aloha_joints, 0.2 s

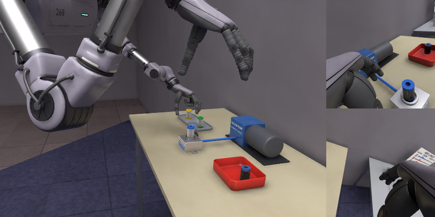R joints 32 14 122 -164 115 -172, 505 -196 1279, 0 0 -100, 100 0 0, 96, tips 15 -12 123, 26 105 124, 5 106 125, -16 106 122, -40 102 103. L joints -41 59 108 57 -10 22, 346 441 996, 16 -39 -91, -99 -8 -14, 74, tips 15 -2 124, 25 -91 125, 5 -91 125, -11 -40 66, -27 -37 60. Torso joints 666. Base. Camera 548 -719 1354, -25 93 -28, 96 27 1
[-0.716, 1.028, 1.884, 0.991, -0.173, 0.375, 0.77, 0.015, -0.002, 0.124, 0.025, -0.091, 0.125, 0.005, -0.091, 0.125, -0.011, -0.040, 0.066, -0.027, -0.037, 0.060, 0.552, 0.250, 2.127, -2.860, 2.014, -2.994, 1.00, 0.015, -0.012, 0.123, 0.026, 0.105, 0.124, 0.005, 0.106, 0.125, -0.016, 0.106, 0.122, -0.040, 0.102, 0.103, 0.666, 0.000, 0.000, 0.000]

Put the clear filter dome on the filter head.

[-0.656, 0.994, 1.890, 0.654, -0.410, 0.617, 0.77, 0.015, -0.002, 0.124, 0.025, -0.092, 0.125, 0.005, -0.091, 0.125, -0.012, -0.041, 0.065, -0.027, -0.038, 0.059, 0.552, 0.250, 2.127, -2.859, 2.013, -2.994, 1.00, 0.015, -0.012, 0.123, 0.026, 0.105, 0.124, 0.005, 0.106, 0.125, -0.016, 0.106, 0.122, -0.040, 0.102, 0.103, 0.666, 0.000, 0.000, 0.000]
